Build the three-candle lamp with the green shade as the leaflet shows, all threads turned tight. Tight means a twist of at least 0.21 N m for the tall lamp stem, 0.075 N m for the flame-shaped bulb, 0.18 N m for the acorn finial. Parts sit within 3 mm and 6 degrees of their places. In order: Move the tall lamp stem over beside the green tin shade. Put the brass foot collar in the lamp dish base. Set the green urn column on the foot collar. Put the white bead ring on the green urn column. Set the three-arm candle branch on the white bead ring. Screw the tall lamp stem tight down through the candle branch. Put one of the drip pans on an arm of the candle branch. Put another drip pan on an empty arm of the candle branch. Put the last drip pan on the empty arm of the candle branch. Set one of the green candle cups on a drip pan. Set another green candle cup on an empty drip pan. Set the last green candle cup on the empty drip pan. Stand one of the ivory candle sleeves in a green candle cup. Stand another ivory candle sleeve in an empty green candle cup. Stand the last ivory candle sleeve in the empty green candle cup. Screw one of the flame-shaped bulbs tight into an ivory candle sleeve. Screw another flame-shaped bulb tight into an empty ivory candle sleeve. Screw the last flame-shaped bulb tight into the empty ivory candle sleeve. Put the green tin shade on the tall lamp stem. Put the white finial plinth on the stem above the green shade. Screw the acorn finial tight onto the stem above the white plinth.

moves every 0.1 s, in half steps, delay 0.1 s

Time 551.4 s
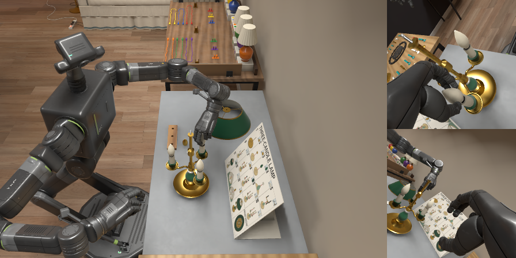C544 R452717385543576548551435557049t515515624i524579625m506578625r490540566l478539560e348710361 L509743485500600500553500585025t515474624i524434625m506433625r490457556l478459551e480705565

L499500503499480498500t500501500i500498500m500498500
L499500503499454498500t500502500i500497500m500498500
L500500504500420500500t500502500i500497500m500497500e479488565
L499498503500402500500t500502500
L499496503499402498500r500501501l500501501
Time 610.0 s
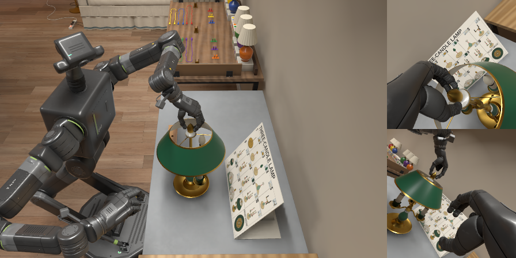C544 R452717385543576548551435557049t515515624i524579625m506578625r490540566l478539560e348710361 L496708468500600500401500516026t515474624i524433625m506433625r490457556l478458551e476665552

Lm500499500
Lr500501501l500500501
Lr500501502
Li500499500r500502504l500502504
Lr500501503l500501504
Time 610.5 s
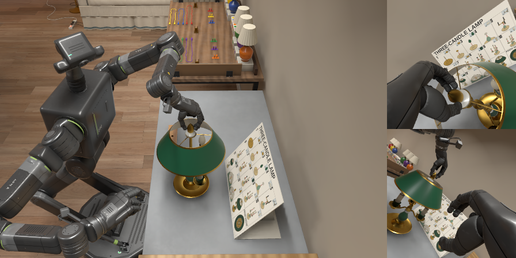C544 R452717385543576548551435557049t515515624i524579625m506578625r490540566l478539560e348710361 L497708468501600500401501486026t515474624i524433625m506432625r490457557l478458552e475663544

Lr500502507l501502505
L499502498r500501505l500500503
Lr500501505
Ll500500502
Ll501501502
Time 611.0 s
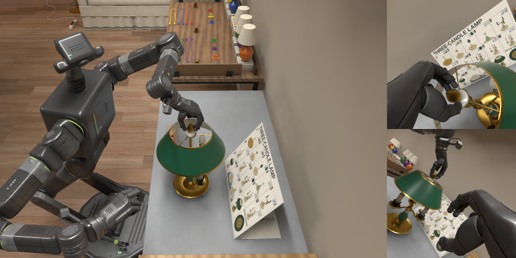C544 R452717385543576548551435557049t515515624i524579625m506578625r490540566l478539560e348710361 L496709467500600500401500486027t515474624i524432625m506432625r490460565l478460557e475663543

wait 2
L500498504t500495500i500504500m500505500
L500496504500504500500
L500496504500514500500t500495500i500505500m500502500
L500498504500528500500t500495498i499501499m500503498e499500525
L500498504498560501500t501485495i499505498m499507496r500499498l500499498
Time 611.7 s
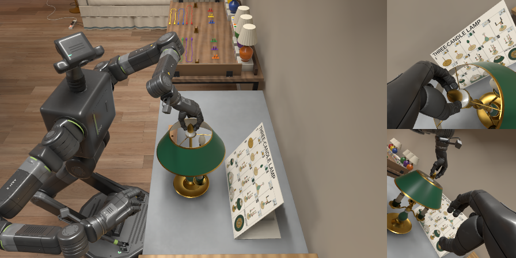C544 R452717385543576548551435557049t515515624i524579625m506578625r490540566l478539560e348710361 L496708467500600501400500490022t516472625i524435626m507434626r490460566l479461559e475663545

L499498503498590501500t501482494i499507497m499509496r500500497l501500497
L500496504498602501500t500481494i499509498m500509497l501500497
L502496504500604500500t500482494i499508498r500500497l501499498e505546567
L502496504500604500500t500480493i498509497m500510496r500500497l500500498
L502496504497604499500r500500497l500500498
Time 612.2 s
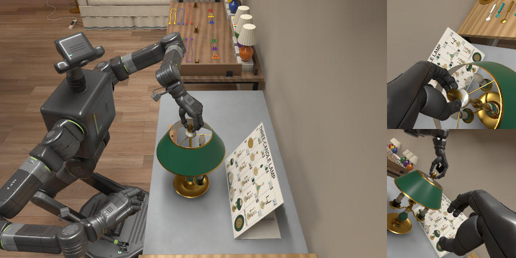C544 R452717385543576548551435557049t515515624i524579625m506578625r490540566l478539560e348710361 L496709468500600501421499561019t516470624i524436625m506435625r490460563l479460556e477672561

L504498503498602501500t500481493r500500497l500500498
L504496503498602501500t499482494l500499498
L503496501498604501500i499509498r500499497l500499498
L503496501498606501500
L503496501500606500500e514518423
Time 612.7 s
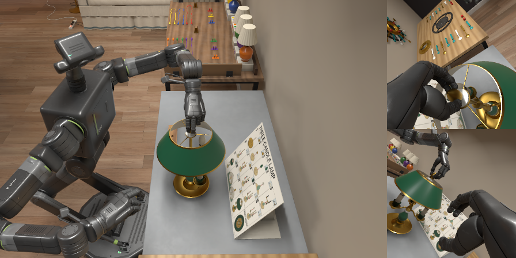C544 R452717385543576548551435557049t515515624i524579625m506578625r490540566l478539560e348710361 L496709468500600500502500600019t517470624i523436625m506435625r491460558l479460553e480686562

L502496499500606500500m500509497r499499499l500499499
L500496500498574501500
L500496500499532503500t498483495i499508498r499499499
Lt497484495m500508497r500498499
Li499507498
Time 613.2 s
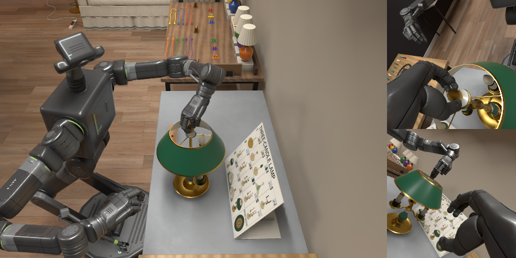C544 R452717385543576548551435557049t515515624i524579625m506578625r490540566l478539560e348710361 L497709468500600499566501575019t517470624i524436625m506435625r490458557l478458551e482689547

L500498500502500499500t497485495
Lt498491497i499504498m500505498
L500496500502498499500t500498500i500501500m500501500r500501500
L500496500500492500500t500501500i500499500m500499500
L498496501500482500500t500501500i500498500m500498500
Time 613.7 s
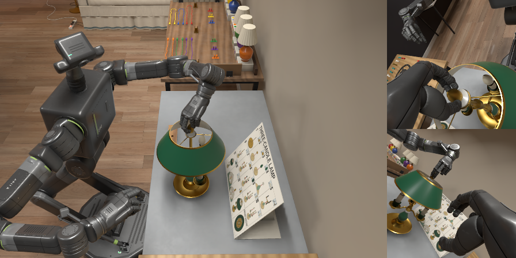C544 R452717385543576548551435557049t515515624i524579625m506578625r490540566l478539560e348710361 L497709468500600500566500575021t516471624i524436625m507435625r490457556l478458551e482689546

L496498502503462501500t500501500i500498500m500498500
L496498502503430501500i500498500m500498500e493486560
L496496502502406499500m500499500
L495496503499396498500t500500499
L496498502497394499500
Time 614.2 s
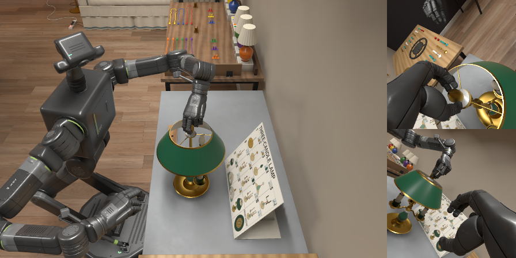C544 R452717385543576548551435557049t515515624i524579625m506578625r490540566l478539560e348710361 L497708468500600502525498597026t516473625i524433625m507432625r490458556l478458551e481687558

L498498501497396499500
L500498500498396501500r500501502l500501501e484440508
L500498500498396501500t499501501r500501504l500501503
L500498500500394500500l500501503
L500498500500392500500i499500500r500501506l501502506e489434438
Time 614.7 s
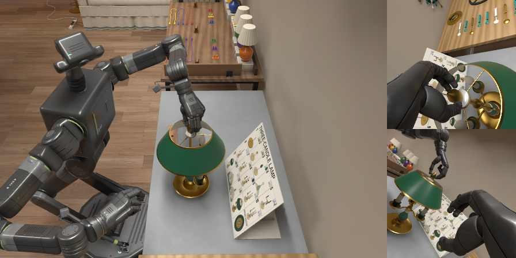C544 R452717385543576548551435557049t515515624i524579625m506578625r490540566l478539560e348710361 L496708468500600501436499577026t516474624i524432625m507432625r490459558l478459552e477674564

L500498500500394500500l500500503
L501498502499392498500r500500504l500500503
L501498502499406498500r500500502l500500502
L501500502500444500500r500500502
hold
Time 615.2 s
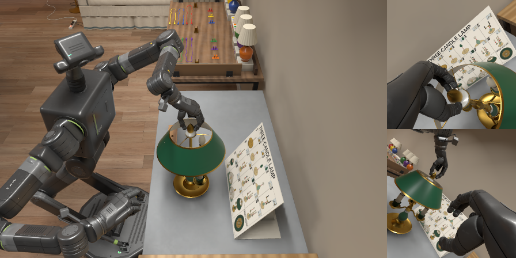C544 R452717385543576548551435557049t515515624i524579625m506578625r490540566l478539560e348710361 L496708467501600500400501495027t516474625i523432625m507432625r490460565l478460558e474661546

L500500504501496502500l501500501
hold
Lt499498500m499502500
L498498501500502500500t499494500i500504500m499505500
L499500503500504500500m500505500
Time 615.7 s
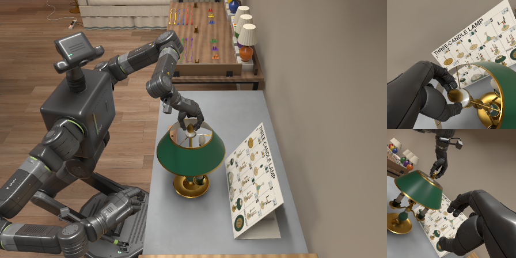C544 R452717385543576548551435557049t515515624i524579625m506578625r490540566l478539560e348710361 L496708467500600501401500486027t515474625i523432625m507432625r490460566l479461559e474661543

L500500504498512501500i500505500m500501500
L500500504498522501500t501493498i500502499m500504498
L500500504500550500500t501485495i499505498m500507497r500500497l500500498e504512543
L499500503501582502500t501482494i499507497m500509496
L499498503498600501500t500489497i499505499m500506498r500500497l501500497e508540577
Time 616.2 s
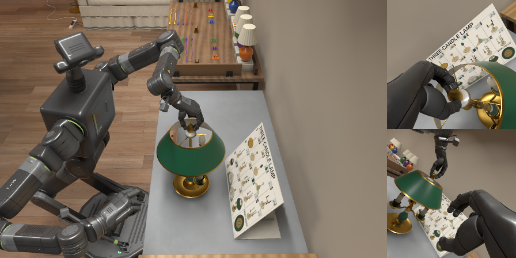C544 R452717385543576548551435557049t515515624i524579625m506578625r490540566l478539560e348710361 L496708468500600501400500505020t516470625i524435625m506435625r490460565l479461559e475662549

L502498504498606501500t500489497r500500497
L499498503498606501500i499506499r500500497l501500498
L501500502500604500500t500487496i499507498m500507497r500500497l500500498
L501500502499602498500t499489497i499506499m500506498r500500497l500500498
L501498502497602499500t500488497m500506498l500500498
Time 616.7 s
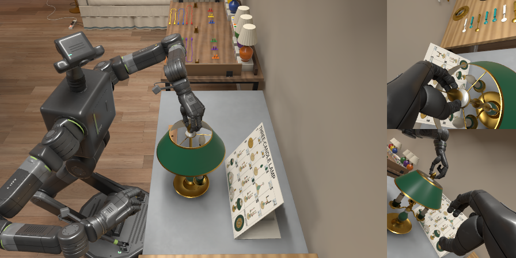C544 R452717385543576548551435557049t515515624i524579625m506578625r490540566l478539560e348710361 L496708468499600501444499583020t516470624i523435625m506435625r490460561l479460555e477676565

L501498502500604500500t500485496m500507498r500499497l500499498
L501500502500606500500t500484495i499507498l500499498e516534449
L499500503500606500500t500485495i499506498
L499500503500606500500t500486496m500506498r499499499l500499499
L498500501500586500500t499487496i500505498l500499499
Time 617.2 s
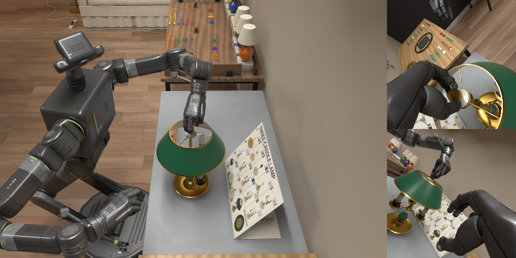C544 R452717385543576548551435557049t515515624i524579625m506578625r490540566l478539560e348710361 L497708468500600500534500594020t516470625i523435625m506435625r491459557l479459552e481687556

L498498501500544500500r499499499
Lt499486496r500498499
Lt499484495i499505499
hold
Lt500489497i499503499m500504498
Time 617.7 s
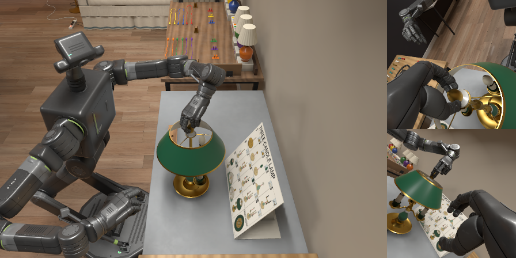C544 R452717385543576548551435557049t515515624i524579625m506578625r490540566l478539560e348710361 L497709468499600500567501575020t515471624i524436625m506435625r490457556l478458551e482689546

Lt500497499i500501499m500502499
L498498501500494500500t500501500i500499500m500499500r500501500
L497498504499486498500t500501500m500499500
L497498504501472497500t500501500i500498500m500498500
L497498504501440497500t500501500i500498500m500498500e496492554
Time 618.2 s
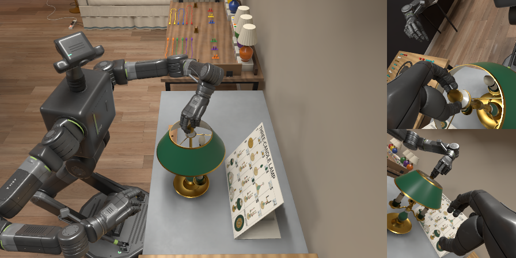C544 R452717385543576548551435557049t515515624i524579625m506578625r490540566l478539560e348710361 L497708468500600500561500579024t515473625i524434625m506434625r490458556l478458551e482689548

L499498503500412500500i500499500
L498498505497396499500i500501500e484472578
L497496504497394499500t500501500i500501500r500501502l500501501
L496498502498396501500i500499500r500501504l500501503
L499500498498398501500e482440514
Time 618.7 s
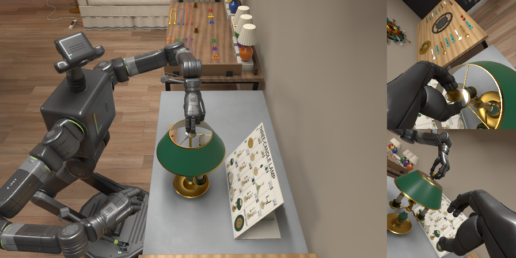C544 R452717385543576548551435557049t515515624i524579625m506578625r490540566l478539560e348710361 L496708468501600501484499599026t515474625i524434625m506432625r490459557l478459552e479683564

L500498500500398500500r500500503l500500503
L500498500500398500500
L500498500497396499500r500501503
L501498502497394499500r500500502l500500502e489442431
L501498502500392500500r500500502
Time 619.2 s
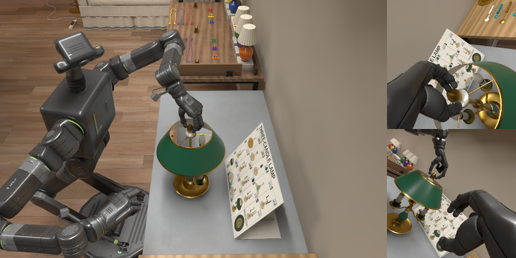C544 R452717385543576548551435557049t515515624i524579625m506578625r490540566l478539560e348710361 L496709468501600500411500546027t515475625i524432625m506432625r490459562l478459555e476668561

L501498502500396500500r500500502
L500498500500426500500l501500501
L501500502500468500500r500501502l501501502
Lr500500502l501501502
hold
